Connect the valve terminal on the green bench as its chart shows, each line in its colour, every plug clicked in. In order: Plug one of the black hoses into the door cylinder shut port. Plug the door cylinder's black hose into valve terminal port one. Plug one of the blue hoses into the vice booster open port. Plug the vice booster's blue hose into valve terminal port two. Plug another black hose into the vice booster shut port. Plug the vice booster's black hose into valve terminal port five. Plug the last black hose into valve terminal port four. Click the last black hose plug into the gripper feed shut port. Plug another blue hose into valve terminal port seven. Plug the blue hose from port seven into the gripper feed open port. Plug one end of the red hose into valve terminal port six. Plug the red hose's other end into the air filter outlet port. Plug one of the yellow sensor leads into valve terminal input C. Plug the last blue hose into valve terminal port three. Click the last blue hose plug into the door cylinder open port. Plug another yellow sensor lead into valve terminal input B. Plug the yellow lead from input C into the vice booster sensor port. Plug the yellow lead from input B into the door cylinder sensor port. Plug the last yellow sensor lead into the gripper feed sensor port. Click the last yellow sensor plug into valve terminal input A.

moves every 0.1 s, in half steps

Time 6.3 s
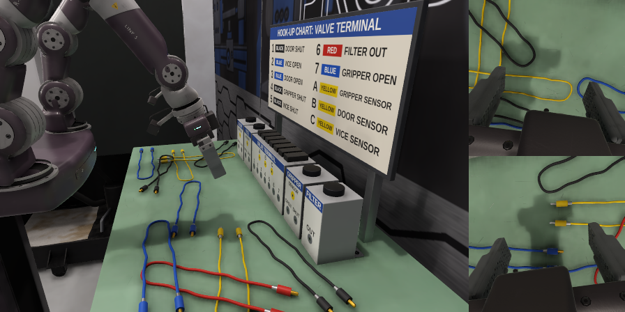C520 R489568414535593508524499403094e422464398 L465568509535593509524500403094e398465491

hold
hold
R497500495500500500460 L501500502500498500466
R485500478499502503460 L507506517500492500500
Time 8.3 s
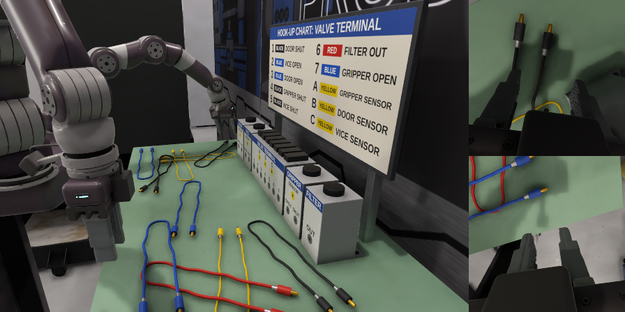C520 R452574345501600501507501400030e415464373 L496592570523594527592488462060e430504522

L503500508
hold
R499498498
L498496497500500500470
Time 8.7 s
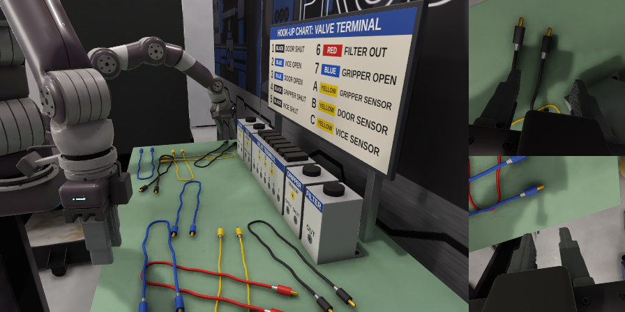C520 R452574344500600500507500400030e416464372 L496592570523593527592488462060e430505523

L490488478
L483480463
L491480480503504498500
L503492508503506498500
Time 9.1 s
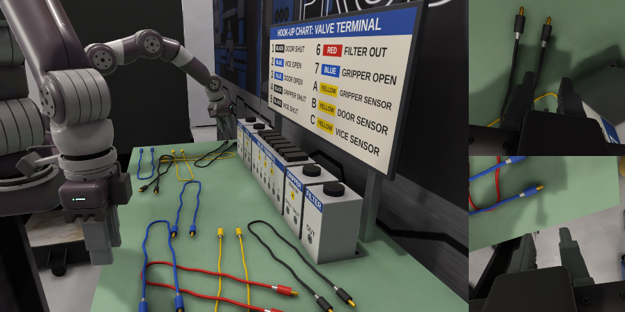C520 R452574344500600500507500400030e416464372 L494589566525593528591488461030e429500520

L513510530503506498500
L516522535503504498500
L507518522
L500504507
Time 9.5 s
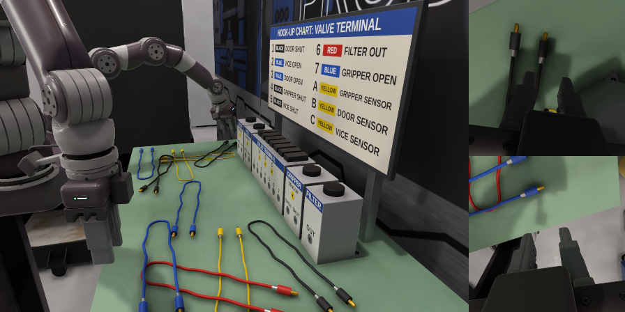C520 R452574345500600500507500400030e416464372 L497593572526592529590488458030e430505523

hold
hold
L491488480
L484480465
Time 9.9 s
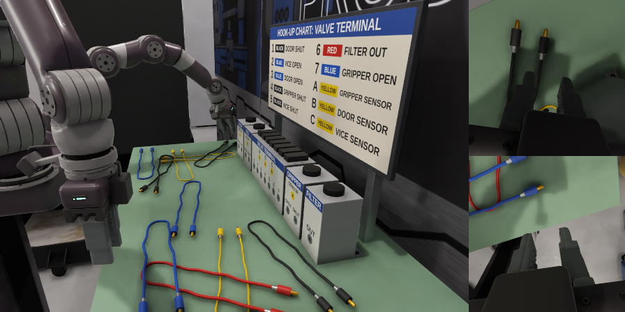C520 R452574344500600500507500400030e416464372 L496591569527592529590487458030e429504522

L488480475498502501500
L498490497
L505508518497500502500
L510520529
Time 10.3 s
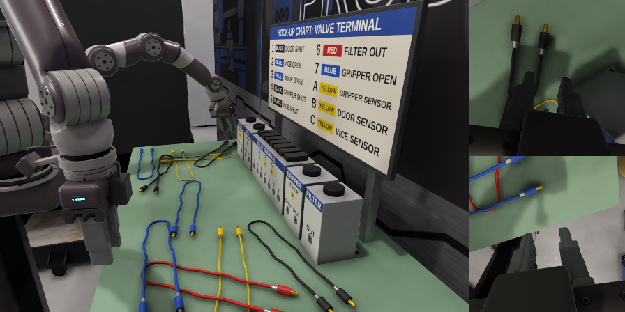C520 R452574344500600500507500400030e416464372 L496591569526593528590488458030e429502521

L507516522
hold
hold
hold
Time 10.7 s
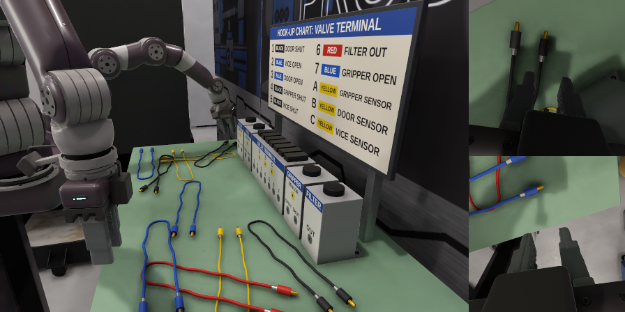C520 R452574344500600500507500400030e416464372 L497592571526593528590488458030e430506523

L499498498
hold
hold
L500498500
hold
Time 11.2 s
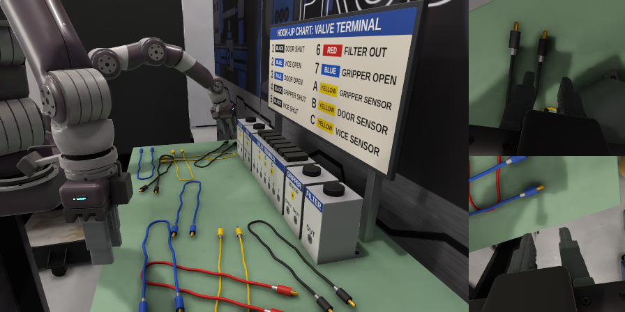C520 R452574344500600500507500400030e416464372 L497593571526593528590488458030e430506523

hold
hold
L506502516
L514508532499500498500
L518528541
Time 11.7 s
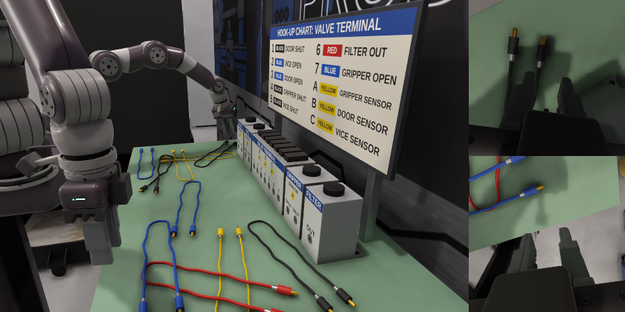C520 R452574344500600500507500400030e416464372 L499593574526593527590487458030e431510525

L518548541499500498500
L511566527
L503570512
L499554503
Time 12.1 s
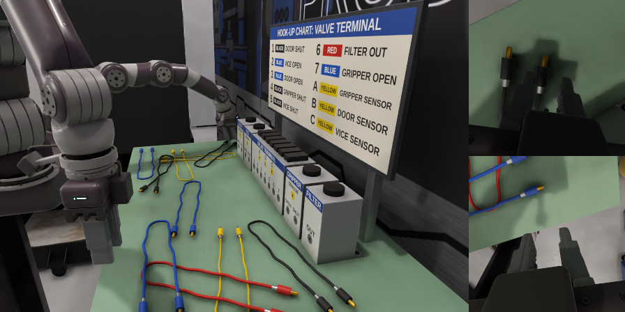C520 R452574345500600500507500400030e416464372 L502606580526593526590487458030e433526529

L498532501
L497514499
L497506499
hold
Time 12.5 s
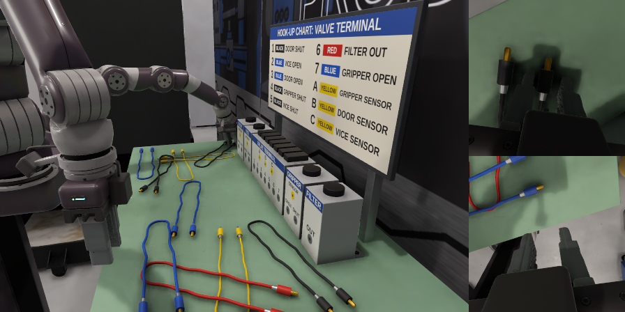C520 R452574344500600500507500400030e416464372 L502610580527593527590486458030e433529529

hold
L495502496496500501500
L491498494492500503500
L492498496492500503500
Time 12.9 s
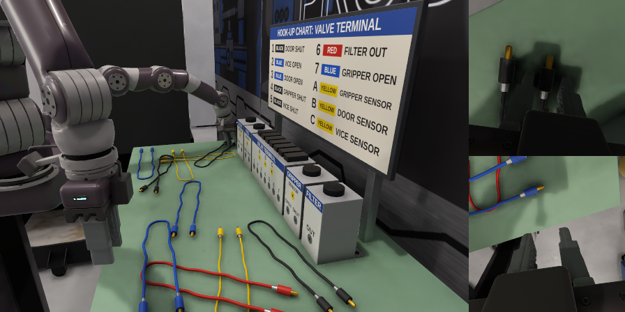C520 R452574344500600500507500400030e416464372 L501610580526593525590486458030e433529529

L495496496497500502470
L496496498500500500500
hold
hold
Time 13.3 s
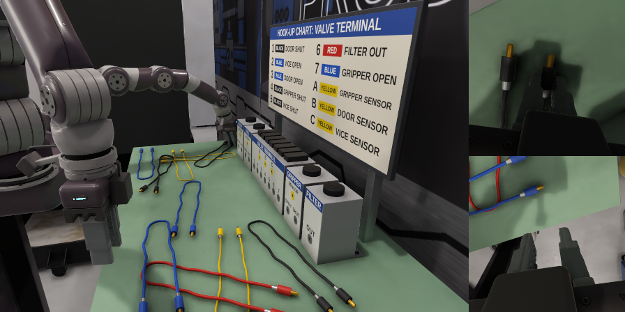C520 R452574344500600500507500400030e416464372 L501610579525594523590486458015e433529530

L500494500
L499474498
L498448497500504500500
L494418492500508500500
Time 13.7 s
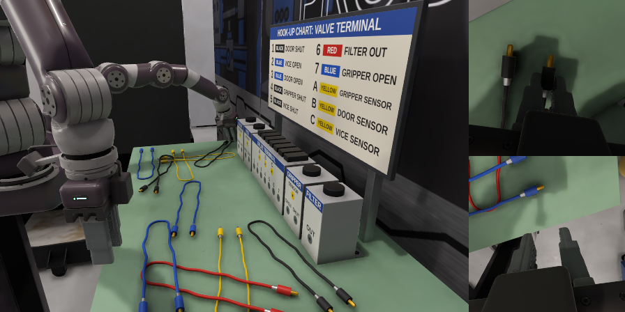C520 R452574344500600500507500400030e416464372 L501603579526594523589486457015e433525529

L492400484501512502500
L490396468501518504500
L489400455502524506500
L485406442502532506500
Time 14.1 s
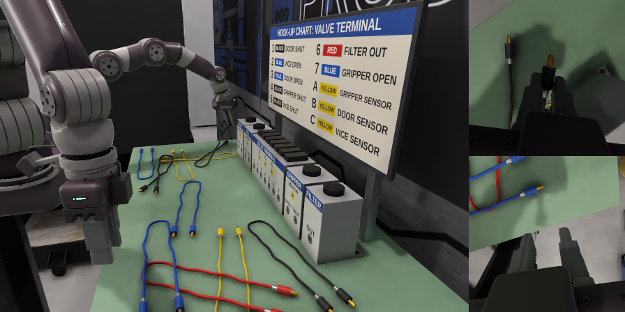C520 R452574344500600500507500400030e416464372 L499582572527594521582489444015e429506525

L480418431502540506500
L476444415504548507500
L473472402506554506500
L474510400504554507500
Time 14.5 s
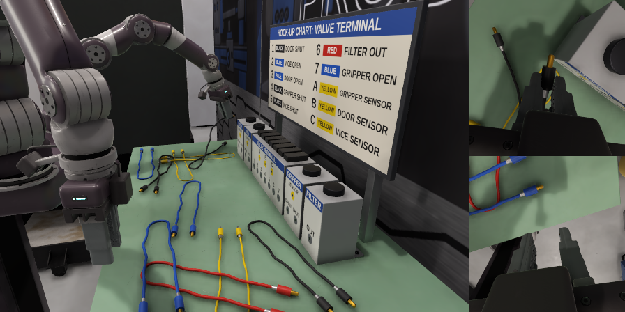C520 R452574344500600500507500400030e416464372 L495572557530594516561494421015e423489516

L476542407504550507500
L482570423505544504500
L488586438504538502500
L499594455503530501500
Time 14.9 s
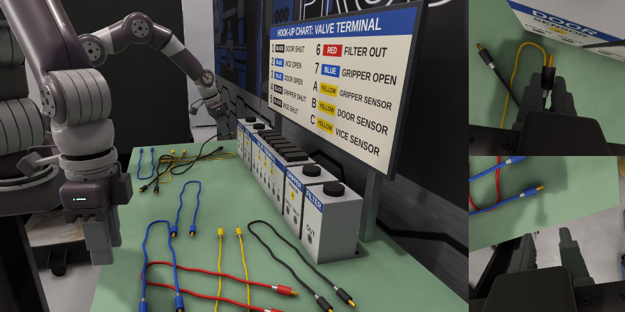C520 R452574344500600500507500400030e416464372 L492588539531594509531499405015e424488511

L513594469503522501500
L520574487502514499500
L522550500
L512524504
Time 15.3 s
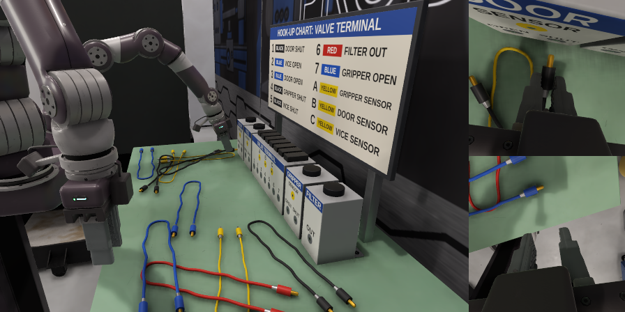C520 R452574344500600500507500400030e416464372 L496602536532594507522500403015e430499512

L504506502500500500500
hold
hold
hold
hold
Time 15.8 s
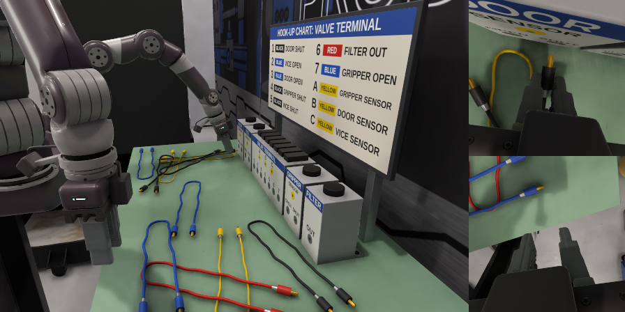C520 R452574344500600500507500400030e416464372 L497602537532595507522500403015e431500512

hold
L496498501
hold
hold
hold
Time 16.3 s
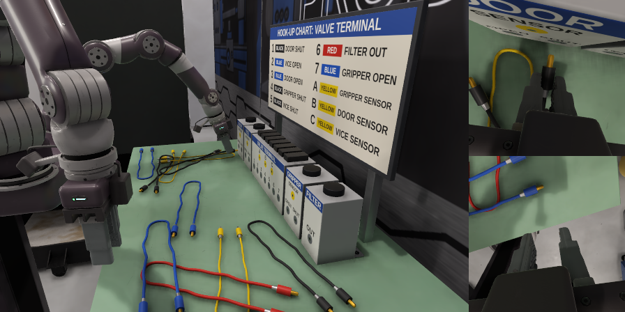C520 R452574344500600500507500400030e416464372 L496602537532595507522500403015e431500512

L504494499
L509490499
L507490500
L506494501
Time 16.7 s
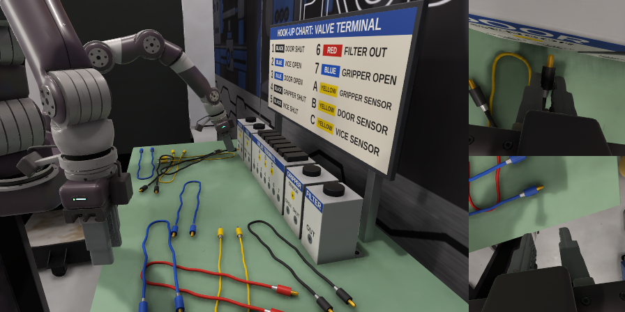C520 R452574344500600500507500400030e416464372 L498601537532595507522500403015e431500512

L507498503
L509498503
L512498504
L514498503
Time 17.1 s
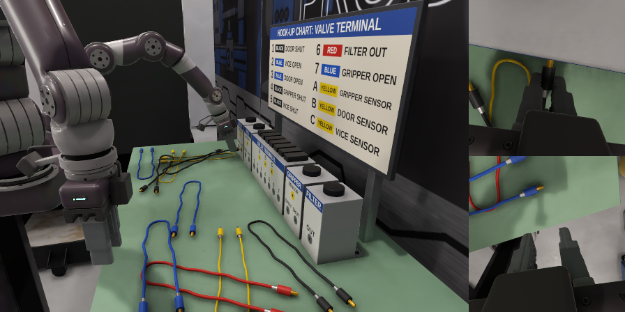C520 R452574344500600500507500400030e416464372 L500601537531595507522500403015e432502512

hold
hold
hold
L518496505
